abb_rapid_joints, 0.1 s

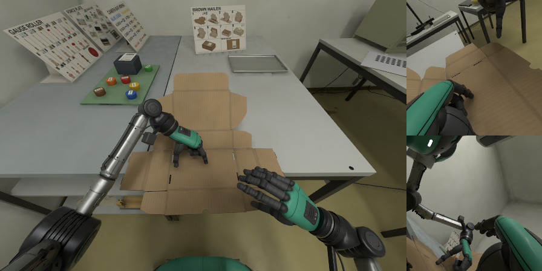R joints -30 12 15 133 122 -65 -104, 323 -112 821, 49 77 -41, 9 43 90, 96, tips 15 -12 123, 21 105 124, 4 106 125, -13 107 121, -28 104 102. L joints 43 14 -25 93 64 -99 -46, 470 41 735, -21 -2 -98, -2 100 -1, 59, tips 27 4 124, 16 -98 126, 6 -43 75, -10 -40 66, -21 -39 60. Torso joints 151. Base. Head 0 34. Camera 193 0 1186, 66 0 -75, 0 -100 0
T_ROB_R: MoveAbsJ [-29.7,12.3,14.8,132.6,122.2,-65.5,-103.5], vmax, fine, tool0;
T_ROB_R: g_MoveTo 96.0;
T_ROB_R: Set_thumb [15.0,-12.5,122.7];
T_ROB_R: Set_index [21.2,105.4,124.3];
T_ROB_R: Set_middle [4.0,106.3,125.3];
T_ROB_R: Set_ring [-12.9,107.1,121.4];
T_ROB_R: Set_little [-28.1,104.3,102.2];
T_ROB_L: MoveAbsJ [42.8,14.2,-25.1,93.1,64.2,-99.4,-46.3], vmax, fine, tool0;
T_ROB_L: g_MoveTo 59.4;
T_ROB_L: Set_thumb [26.7,3.8,124.5];
T_ROB_L: Set_index [16.2,-97.7,125.7];
T_ROB_L: Set_middle [6.4,-43.5,74.5];
T_ROB_L: Set_ring [-9.5,-40.0,65.9];
T_ROB_L: Set_little [-21.1,-38.8,59.5];
Set_torso [151.2];
Set_base [0.0,0.0,0.0];
Set_head [-0.1,34.4];

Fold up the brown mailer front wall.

T_ROB_R: MoveAbsJ [-34.1,12.6,6.2,132.4,120.9,-62.0,-110.8], vmax, fine, tool0;
T_ROB_R: Set_thumb [15.8,-12.6,122.9];
T_ROB_R: Set_index [21.3,105.4,124.4];
T_ROB_R: Set_middle [3.9,106.5,125.5];
T_ROB_R: Set_ring [-12.9,107.3,121.6];
T_ROB_R: Set_little [-28.5,104.5,101.9];
T_ROB_L: MoveAbsJ [42.0,14.3,-25.5,92.4,63.4,-98.7,-46.6], vmax, fine, tool0;
T_ROB_L: g_MoveTo 44.7;
T_ROB_L: Set_thumb [21.6,-0.2,125.5];
T_ROB_L: Set_index [14.5,-93.5,126.6];
T_ROB_L: Set_middle [6.4,-43.5,74.6];
T_ROB_L: Set_ring [-9.5,-40.0,65.8];
T_ROB_L: Set_little [-21.1,-39.0,59.9];
Set_base [0.1,0.0,0.0];
